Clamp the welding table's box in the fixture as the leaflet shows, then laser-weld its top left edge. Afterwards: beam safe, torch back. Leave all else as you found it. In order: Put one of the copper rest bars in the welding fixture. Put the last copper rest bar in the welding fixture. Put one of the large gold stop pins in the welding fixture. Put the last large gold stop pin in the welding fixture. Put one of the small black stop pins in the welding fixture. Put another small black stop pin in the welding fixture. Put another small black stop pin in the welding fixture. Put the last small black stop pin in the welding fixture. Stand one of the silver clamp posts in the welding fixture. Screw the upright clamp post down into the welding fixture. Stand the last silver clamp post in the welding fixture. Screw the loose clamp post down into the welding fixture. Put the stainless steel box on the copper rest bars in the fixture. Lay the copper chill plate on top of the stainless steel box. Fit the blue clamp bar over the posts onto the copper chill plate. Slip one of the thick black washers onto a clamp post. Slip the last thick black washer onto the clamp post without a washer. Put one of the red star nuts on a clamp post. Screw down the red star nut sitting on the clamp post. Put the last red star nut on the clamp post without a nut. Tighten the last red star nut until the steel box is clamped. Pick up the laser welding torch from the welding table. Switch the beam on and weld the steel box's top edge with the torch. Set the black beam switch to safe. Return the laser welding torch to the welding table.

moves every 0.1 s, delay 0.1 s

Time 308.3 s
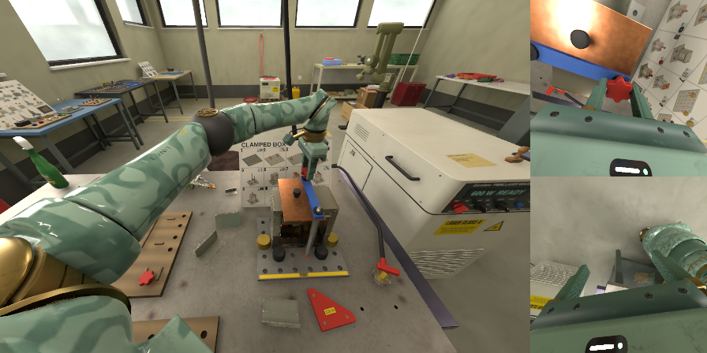C536 R625595203500600500415500448110e597517140 L534591371500600500479500598040e471539335 E533537

L499500501500542500500
L499500501501553500500
L500500501501556500500
L500500501500555500500
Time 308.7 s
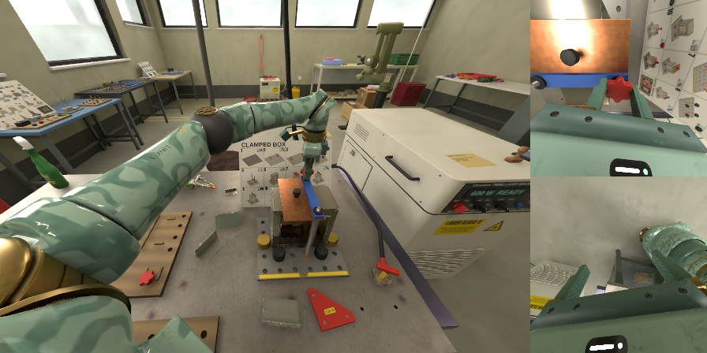C536 R625595203500600500415500448110e597517140 L534591371500600500538500593040e471537335 E533537

L499500501500555500500
L499500501500555500500
L499500501500555500500
L499500501500555500500
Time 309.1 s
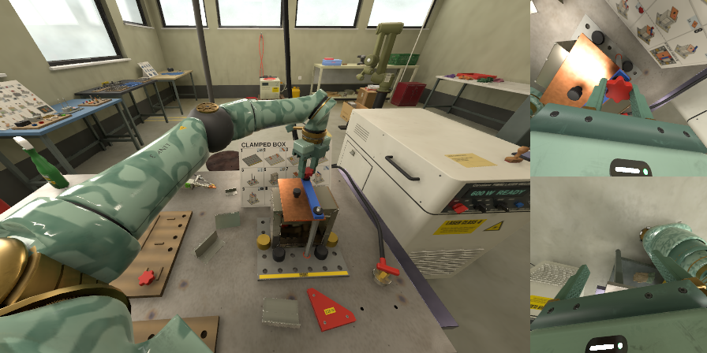C536 R625595203499600500415500448110e597517140 L534591371500600500593500537040e471536335 E533537

L500500501500555500500
L500500501500555500500
L499500501500555500500
L499500501500555500500
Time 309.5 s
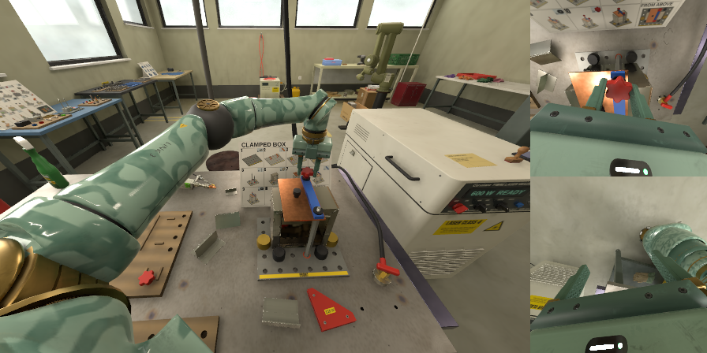C536 R625595203500600500415500448110e597517140 L534591371500600500591500459040e471534335 E533537

L499500501500555500500
L500500501500555500500
L500500501500555500500
L499500501500555500500
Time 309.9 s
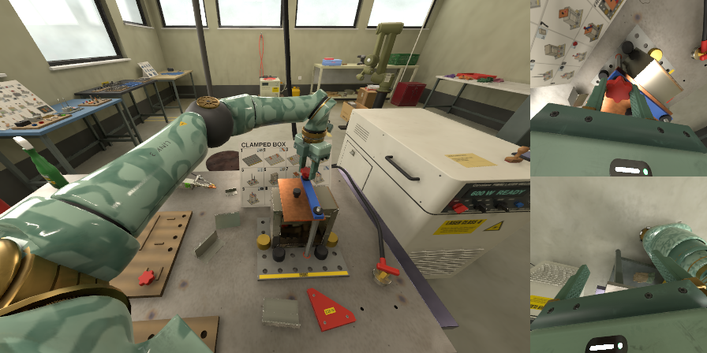C536 R625595203500600500415500448110e597517140 L534591371500600500533500406040e472533334 E533537

L499500501500556500500
L499500501500556500500
L500500501500551501500
L500500501500532501500
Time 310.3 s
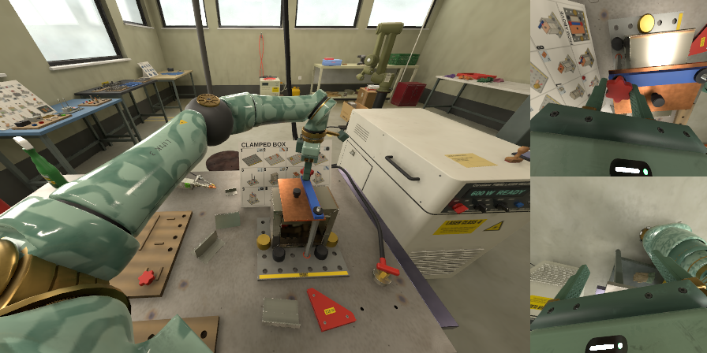C536 R625595203499600500415500448110e597517140 L534591371500600500455500411040e472532334 E533537

L499500501500513500500
hold
hold
L499500501500522501500
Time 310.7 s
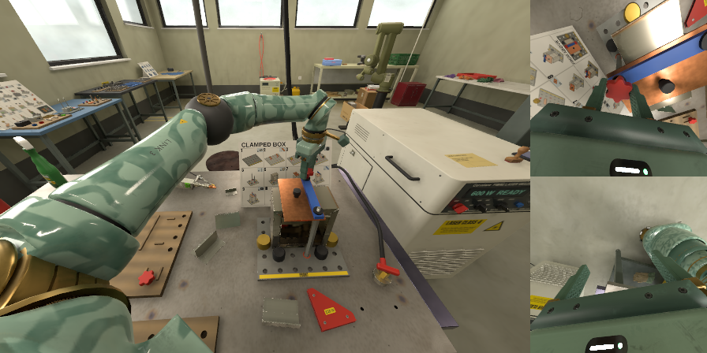C536 R625595203499600500415500448110e597517140 L534592371500600500438500421040e472532334 E533537

L499500501500544501500
L499500501500554501500
L499500501500555501500
L499500501500555501500
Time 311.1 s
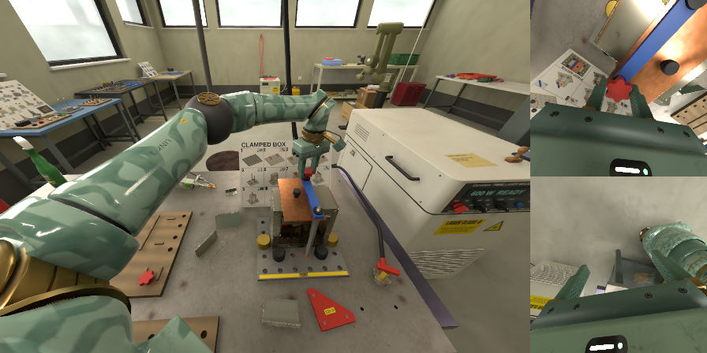C536 R625595203500600500415500448110e597517140 L534592371501600500404500471040e472531334 E533537

L499500501500551501500
L499500501500534501500
L499500501500513501524
L499500501500496501500
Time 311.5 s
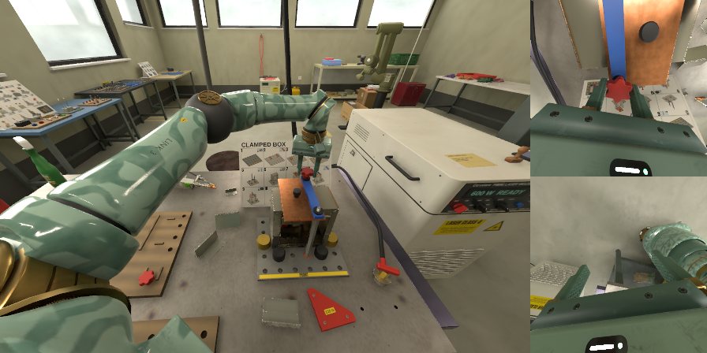C536 R625595203500600500415500448110e597517140 L534592371501600500405501530040e472531334 E533537

L499500500500483501500
L500500499501466500500
L500499499501453500500
L500499499500446500500
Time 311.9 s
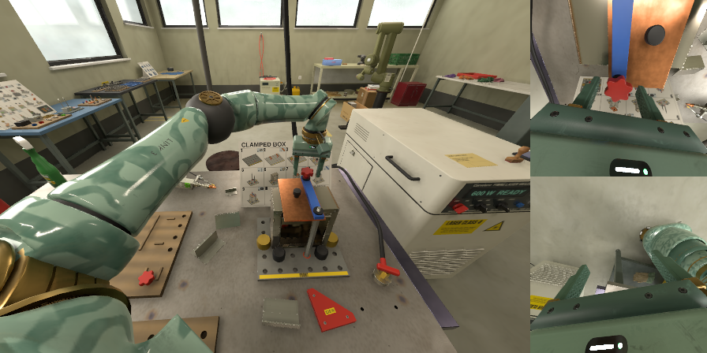C536 R625595203500600500415500448110e597517140 L534592372500600500400500496064e472531334 E533537

L500500500500444500500
L500500500500444500500e498506501
L499500499500445500500
L499500499501445500500
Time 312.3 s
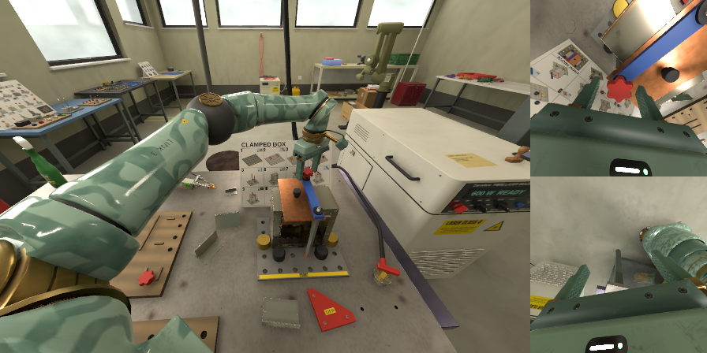C536 R625595203500600500415500448110e597517140 L534591371500600500434500425064e472533334 E533537

L500499500501444500500
L500499500501444499500
L500499500500444499500
L499500500500444500500
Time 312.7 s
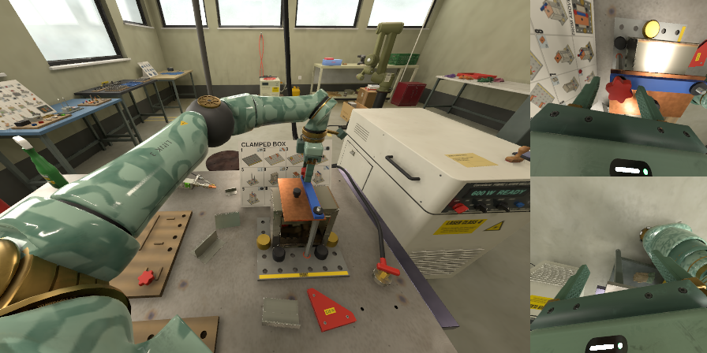C536 R625595203500600500415500448110e596517140 L533591371500600500511500401064e471533334 E533537

L500500500500445500500
L500500499501445500500
L500499499501445500500
L499499499500444500500
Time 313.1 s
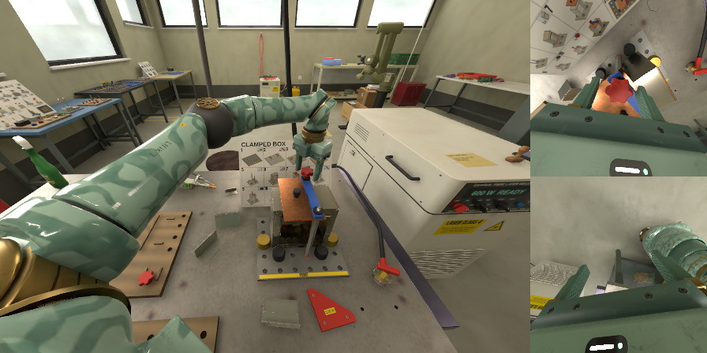C536 R625595203500600500415500448110e597517140 L533591371500600500580500439064e471534335 E533537

L499499500500444500500
L500500500500444500500
L500500500500444500500
L500500500501445500500
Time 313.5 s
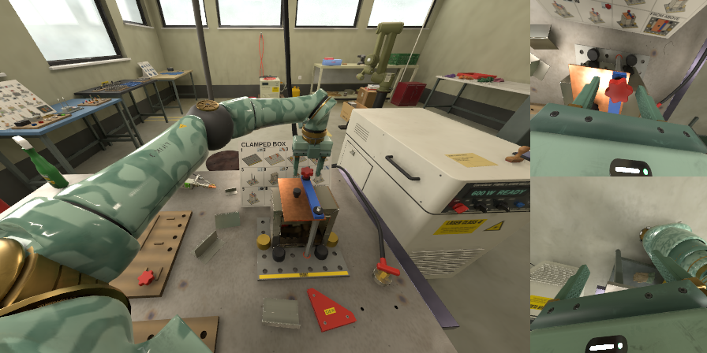C537 R625595203500600500415500448110e597517140 L534591371500600500599500517064e471536335 E533537

L500500499501444500500
L499500499500444500500
L499499500500444500500
L499499500500443500500
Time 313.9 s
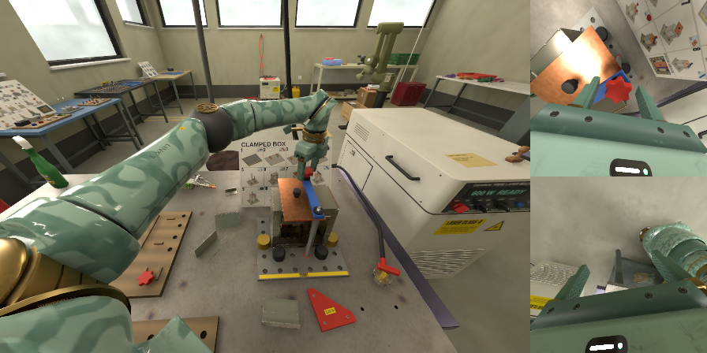C536 R625595203500600500415500448110e597517140 L533591371500600500555500584064e471537335 E533537

L500499499500447500500
L500500499500457500500
L500500500501471500466
L500500500501484500500
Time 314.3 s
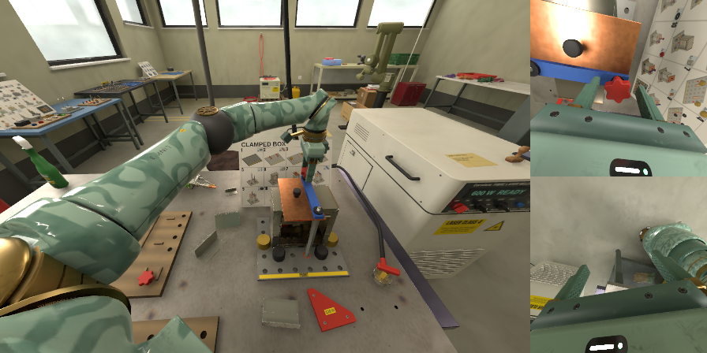C536 R625595203500600500415500448110e597517140 L534591371500600500489500599064e471538335 E533537

L500499500500496500500
L499499501500519500500
L499499501500542500500
L499499501499554500500
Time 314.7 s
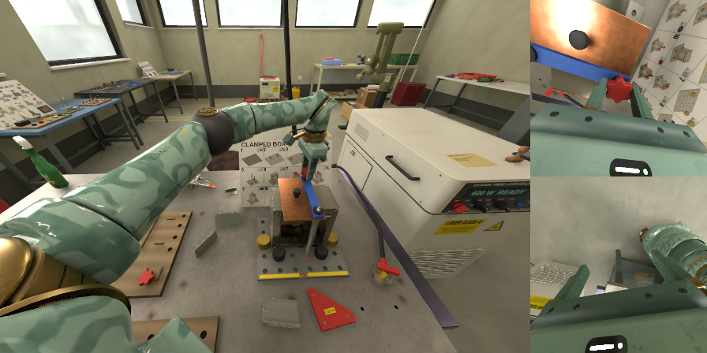C536 R625595203500600500415500448110e597517140 L534591371500600500498500600041e471538335 E533537

L499499501499556500500
L499499501499555500500
L499499501499556500500
L499499501500556501500
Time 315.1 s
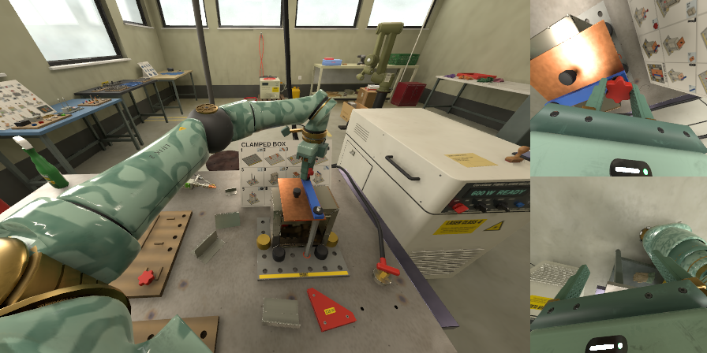C536 R625595203500600500415500448110e597517140 L534591371500600500571500570041e471536335 E533537

L499499501500555501500
L499499501500555501500
L499499501500552501500
L499499501500534501500
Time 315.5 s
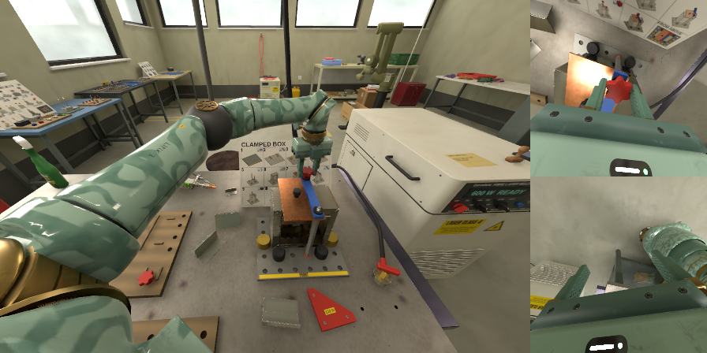C536 R625595203500600500415500448110e597517140 L534592371501600500600499498041e471535335 E533537

hold
hold
hold
L499499501500523501500
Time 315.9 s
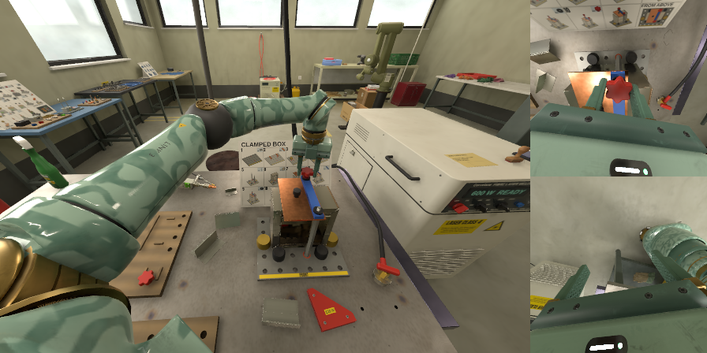C536 R625595203500600500415500448110e597517140 L534592371501600500598499479041e471535335 E533537

L499499501500545501500
L499499501501555501500
L499499501501555500500
L499499501500555500500
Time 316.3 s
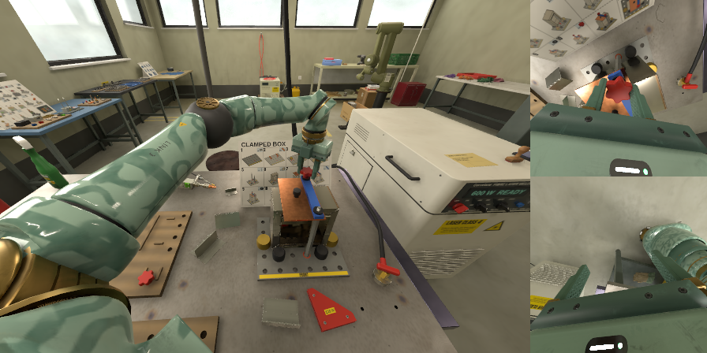C536 R625595203500600500415500448110e597517140 L533592371500600499568499426040e471533334 E533537

L500499501501556500500
L500499501501556500500
L500499501500556500500
L499499501500554500500
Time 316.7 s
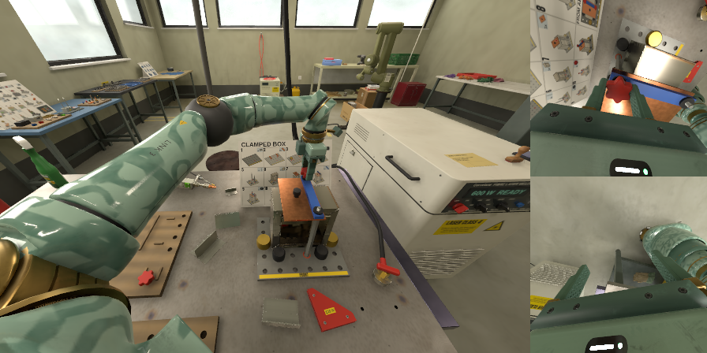C536 R625595203500600500415500448110e597517140 L534592371500600499493499400040e472532334 E533537

L499499501500555500500
L499499501500555500500
L499499501500555500500
L499499501500555500500
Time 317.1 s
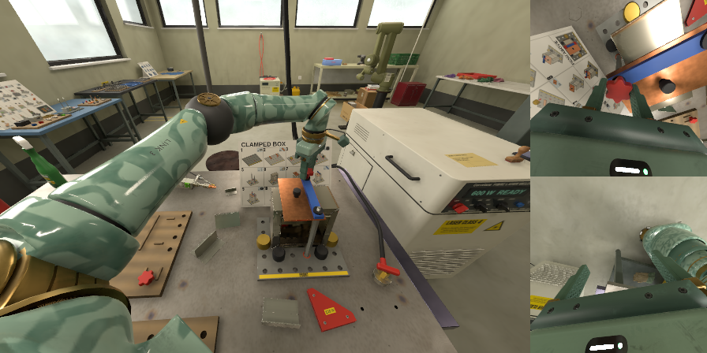C536 R625595203499600500415500448110e596517140 L533592371500600500423500436040e472531334 E533537

L499499501500555500500
L499499501500555500500
L499499501500551500500
L499499501500534500500
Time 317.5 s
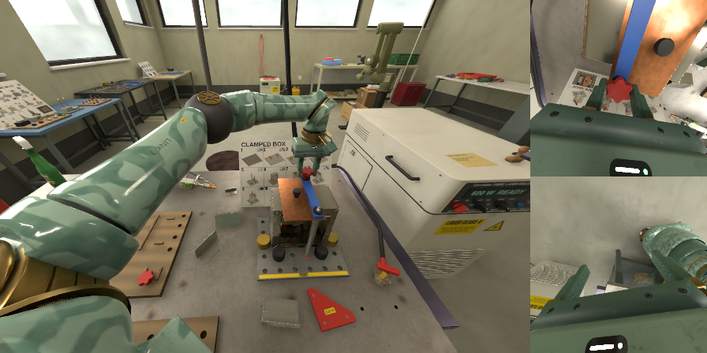C536 R625595203499600500415500448110e596517140 L533592371500600500401500510040e472531334 E533537

L499499501500513500524
L499499501500496500500
L500500500500483500500
L500500499500467500500
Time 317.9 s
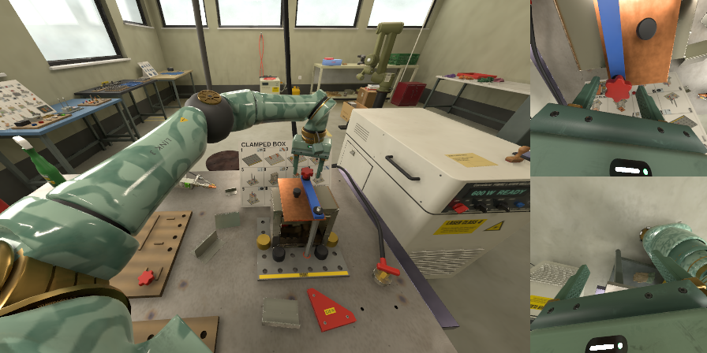C537 R625595203500600500415500448110e597517140 L533592372500600500403500524064e472531334 E533537

L500499499500452500500
L499499499500445500500
L499500500500445500500
L500500500500444500500
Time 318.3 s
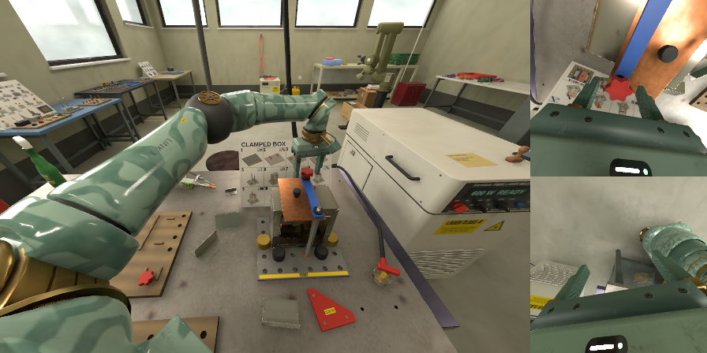C536 R625595203500600500415500448110e597517140 L533592371500600500410500457064e472531334 E533537

L500500500501444500500
L500500499501444500500e497504501
L499499499500444500500
L499499500500444500500
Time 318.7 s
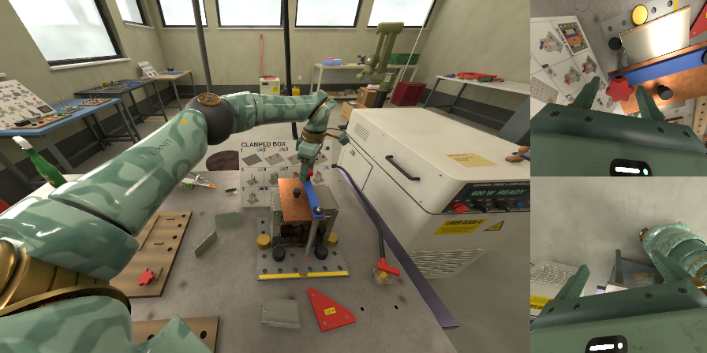C536 R625595203500600500415500448110e597517140 L534592371500600500470500405064e472533334 E533537

L500499500500445500500
L500500500501445500500
L500500499501444500500
L500500499501444500500
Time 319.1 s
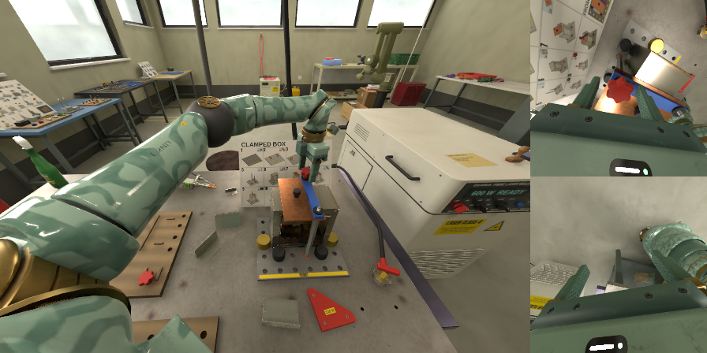C536 R625595203499600500415500448110e597517140 L533592372500600500549500413064e472534334 E533537

L500500500500445499500
L500499500500444499500
L499499500500444500500
L499499499500444500500
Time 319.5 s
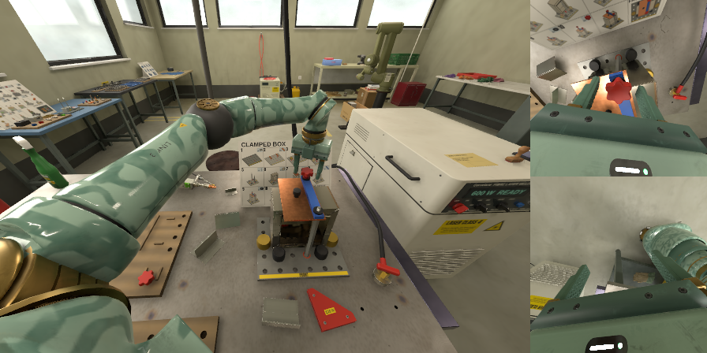C537 R625595203500600500415500448110e597517140 L534592371500600500597500476064e471535335 E533537

L500500499500444500500
L500500500500444500500
L500500500500444500500
L499499500501445500500e498506501
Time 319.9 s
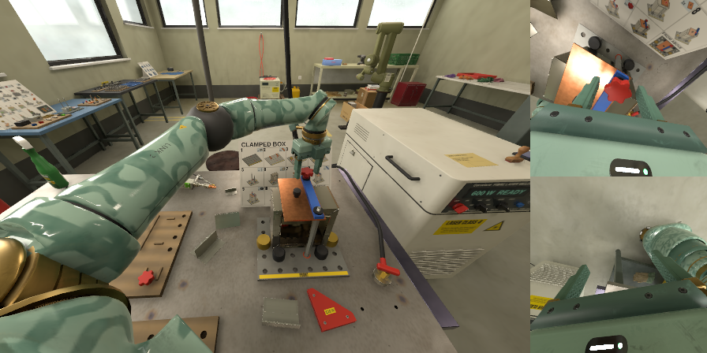C537 R625595203500600500415500448110e597517140 L534592372500600500584500555064e471536335 E533537

L499499499500444500500
L499500499500443500500
L500500500500446500500
L500499500500457500500
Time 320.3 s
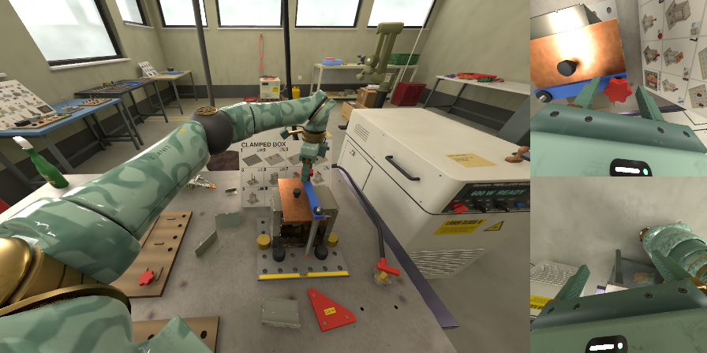C536 R625595203500600500415500448110e597517140 L534592371500600500517500598064e471539335 E533537

L500500500500471500466
L499500499500484500500
L499500499500492500500
hold
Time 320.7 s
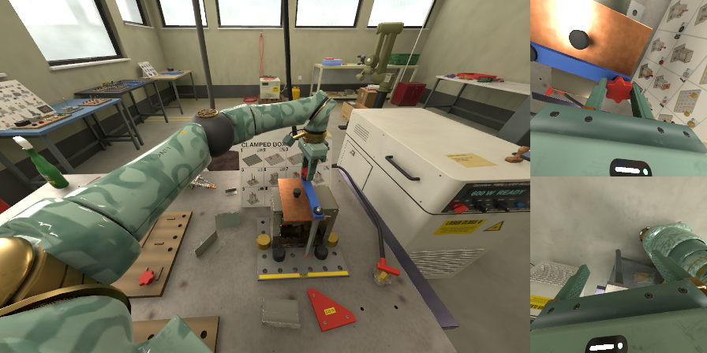C536 R625595203499600500415500448110e597517140 L534592371500600500480500598041e471539335 E533537

hold
L499500501500520500500
L500500501500539500500
L499500501500547500500
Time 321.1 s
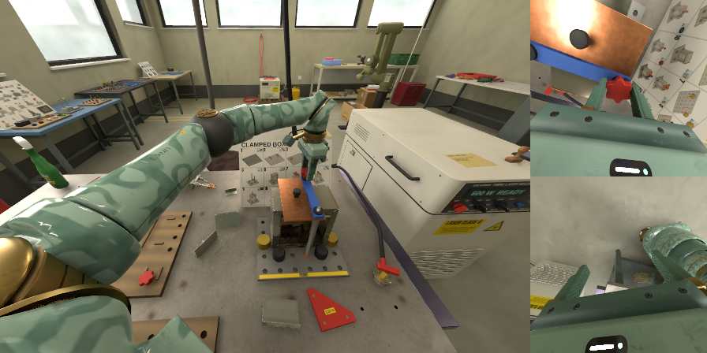C536 R625595203500600500415500448110e597517140 L534592371500600500496500600041e471539335 E533537

L499500501500549500500
L499500501500550500500
L499500501500549500500
L499500501500549500500
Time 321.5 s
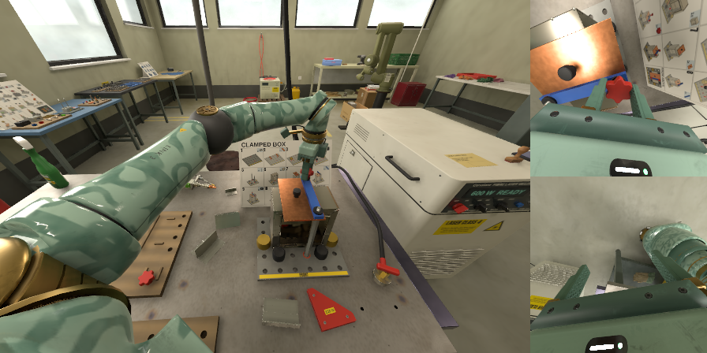C536 R625595203499600500415500448110e597517140 L534592371500600500562500579041e471537335 E533537

L499500501500549500500
L499500501500549500500
L499500501500549500500
L499500501500549501500
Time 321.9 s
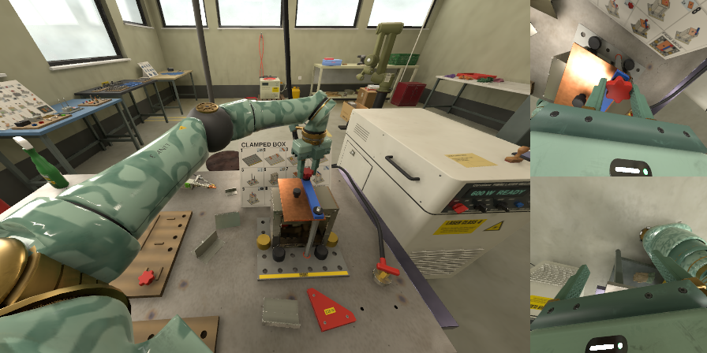C536 R625595203499600500415500448110e597517140 L534592371500600500598500520041e471536335 E533537

L499500501500548501500
L499500501500544500500
L499500501500539501500
L499500501500535501500
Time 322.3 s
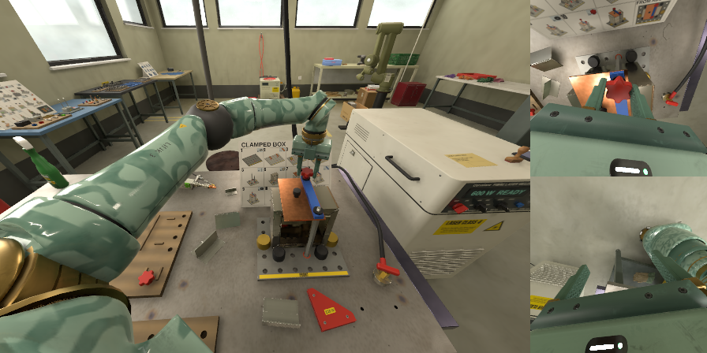C536 R625595203499600500415500448110e597517140 L534592371500600500590499456041e471535335 E533537

L499500501500534500500
L499500501500535500500
L499500501500535500500
L499500501500535500500
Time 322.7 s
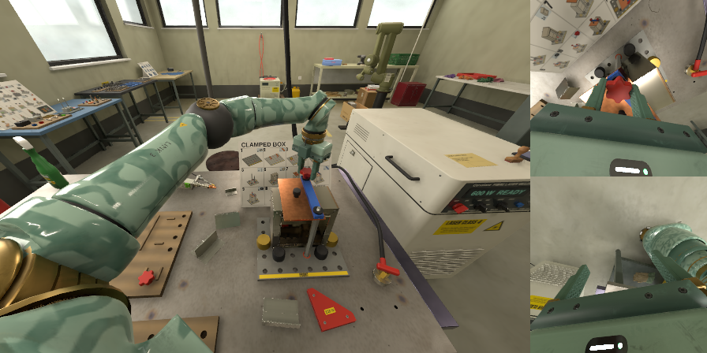C536 R625595203499600500415500448110e597517140 L534592371500600500559499419041e471534335 E533537

L499500501500535500500
L499500501500534500500
L499500501500535500500
L499500501500535500500
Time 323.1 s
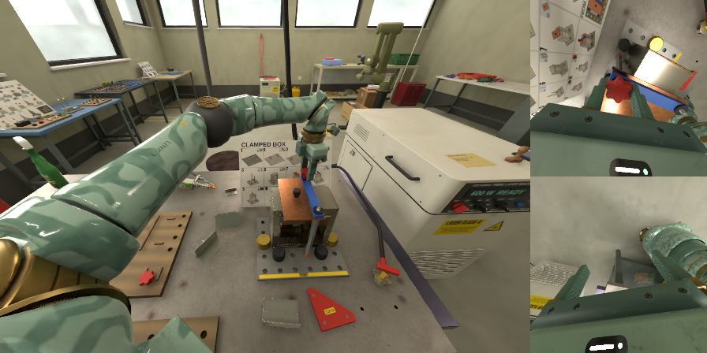C536 R625595203499600500415500448110e597517140 L534592371500600500514500401041e471533334 E533537

L499499501500535500500
L499499501500535500500
L499499501500535500500
L499499501500535500500
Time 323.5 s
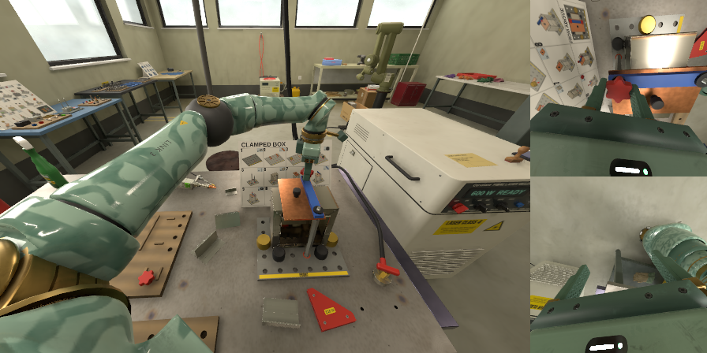C536 R625595203499600500415500448110e597517140 L534592371500600500465500406041e471533334 E533537

L499499501500535500500
L499499501500535500500
L499499501500535501500
L499499501500535501500
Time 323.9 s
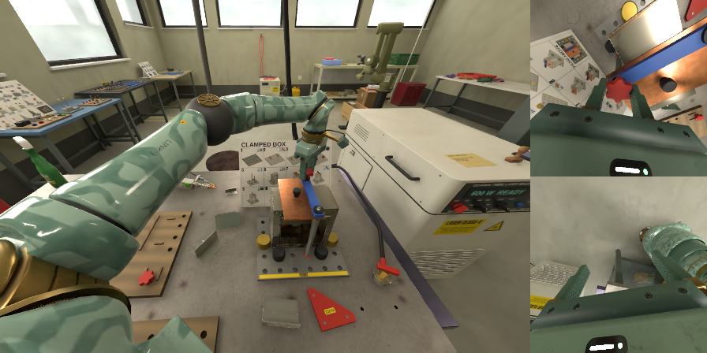C536 R625595203499600500415500448110e597517140 L533592371500600499425500434042e472532334 E533537

L500500500500499500500
hold
L500500499
hold
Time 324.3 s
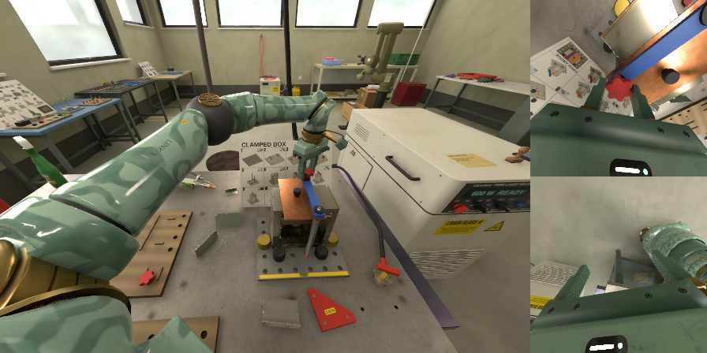C536 R625595203500600500415500448110e597517140 L533592372500600500423500436043e472532334 E533537

hold
L500500499500519500500
L500500499499535500500
L500500499499528500500
